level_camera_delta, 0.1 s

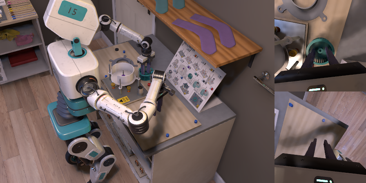R 113 1196 1094, 0 100 0, -70 0 -72, 33. L 64 1304 1559, 0 100 0, 69 0 72, 45. Base. Camera 2142, 0 69 72, 100 0 0

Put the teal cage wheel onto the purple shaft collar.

R500500500 L500505500500500500500 B500500500
